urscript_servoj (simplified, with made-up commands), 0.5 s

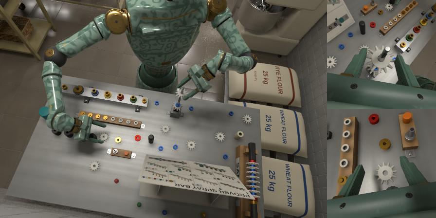R joints 56 75 -55 78 -76 82 -109, 501 -425 61, 21 67 -71, 95 -31 -1, 70. L joints 77 24 -49 114 -128 96 -32, 463 -27 246, 11 -71 -70, -99 -15 0, 55. Torso joints 256. Base. Camera 850 -275 1029, -38 17 -91, 27 96 6
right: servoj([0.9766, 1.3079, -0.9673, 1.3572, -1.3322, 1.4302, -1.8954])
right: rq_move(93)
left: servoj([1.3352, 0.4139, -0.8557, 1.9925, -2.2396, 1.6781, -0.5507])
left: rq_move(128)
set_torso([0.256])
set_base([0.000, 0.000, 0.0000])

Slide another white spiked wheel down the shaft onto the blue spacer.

right: servoj([0.9766, 1.3100, -0.9666, 1.3596, -1.3311, 1.4298, -1.8947])
left: servoj([1.1110, 0.4587, -0.9322, 2.0043, -2.3310, 1.5056, -0.6064])
left: rq_move(150)
set_base([0.000, 0.000, -0.0001])
